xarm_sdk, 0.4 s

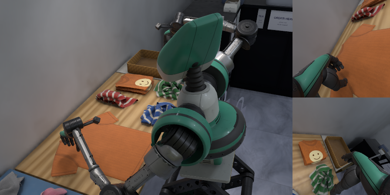R 329 -552 304, 0 0 -100, 57 -82 0, 96, tips 15 -12 123, 21 106 124, 4 106 125, -13 107 122, -28 104 102. L 560 107 79, 0 0 -100, -76 65 0, 32, tips 15 -23 124, 21 -70 125, 4 -71 125, -12 -71 122, -28 -73 109. Base. Camera -108 918 978, 31 -78 -55, -94 -35 -3
right.set_servo_cartesian([329.4, -551.5, 304.3, 179.9, -0.2, 34.9])
right.set_gripper_position(850)
right.move_thumb(14.9, -12.0, 123.1)
right.move_index(21.1, 105.7, 124.2)
right.move_middle(4.0, 106.3, 125.3)
right.move_ring(-12.5, 106.7, 121.6)
right.move_little(-28.2, 104.4, 102.2)
left.set_servo_cartesian([559.9, 106.8, 79.5, -179.8, 0.0, -130.8])
left.set_gripper_position(287)
left.move_thumb(14.9, -22.8, 124.2)
left.move_index(20.9, -69.6, 125.4)
left.move_middle(4.1, -70.7, 125.3)
left.move_ring(-12.4, -70.7, 121.6)
left.move_little(-27.6, -73.2, 109.2)
base.move(0.0, 0.0, 0.0)

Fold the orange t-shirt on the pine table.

right.set_servo_cartesian([329.6, -551.7, 304.1, 179.9, -0.1, 34.9])
left.set_servo_cartesian([583.8, 169.8, 63.8, -179.8, -0.1, -143.8])
left.set_gripper_position(284)
left.move_thumb(15.2, -23.3, 124.3)
left.move_index(20.9, -70.1, 125.6)
left.move_middle(4.1, -70.6, 125.4)
left.move_ring(-12.5, -70.6, 121.7)
left.move_little(-27.5, -73.2, 109.2)
base.move(-0.1, 0.0, 0.0)
